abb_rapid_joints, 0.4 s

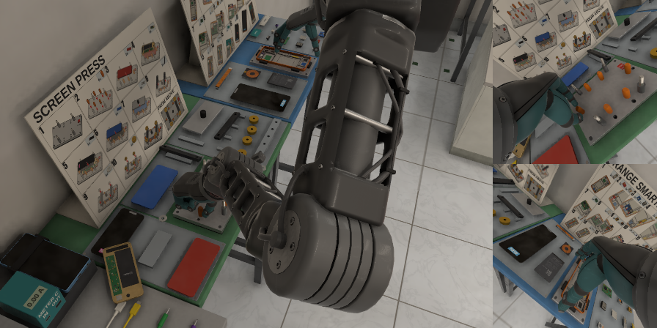R joints -67 -6 23 136 40 -39 -33, 158 -339 91, 0 0 -100, 100 0 0, 96, tips 15 -12 123, 21 106 124, 4 106 125, -13 107 122. L joints -2 68 -60 123 -11 -39 69, 289 235 37, 0 0 -100, -94 35 0, 8, tips 15 -30 124, 16 -64 126, 7 -42 71, -10 -40 64. Torso joints 566. Base. Camera 83 781 801, 13 -67 -73, -98 -21 2
T_ROB_R: MoveAbsJ [-66.5,-6.0,23.2,136.4,40.1,-39.1,-33.3], vmax, fine, tool0;
T_ROB_R: g_MoveTo 96.0;
T_ROB_R: Set_thumb [15.0,-12.1,123.1];
T_ROB_R: Set_index [21.1,105.7,124.2];
T_ROB_R: Set_middle [4.0,106.4,125.3];
T_ROB_R: Set_ring [-12.5,106.7,121.6];
T_ROB_L: MoveAbsJ [-2.3,67.9,-60.2,122.5,-10.8,-38.6,69.1], vmax, fine, tool0;
T_ROB_L: g_MoveTo 8.0;
T_ROB_L: Set_thumb [15.5,-30.3,124.2];
T_ROB_L: Set_index [15.6,-64.2,126.0];
T_ROB_L: Set_middle [6.7,-42.4,71.1];
T_ROB_L: Set_ring [-9.6,-40.1,64.1];
Set_torso [565.7];
Set_base [0.0,0.0,0.0];

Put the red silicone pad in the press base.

T_ROB_R: Set_thumb [14.9,-12.0,123.1];
T_ROB_R: Set_index [21.1,105.6,124.3];
T_ROB_R: Set_ring [-12.6,106.7,121.6];
T_ROB_L: MoveAbsJ [-3.6,72.3,-58.8,125.4,-10.7,-38.1,71.5], vmax, fine, tool0;
T_ROB_L: g_MoveTo 42.3;
T_ROB_L: Set_thumb [15.4,-6.5,124.2];
T_ROB_L: Set_index [15.6,-86.9,125.8];
T_ROB_L: Set_middle [6.7,-42.9,73.0];
T_ROB_L: Set_ring [-9.6,-40.1,65.5];
Set_base [0.0,-0.2,0.0];
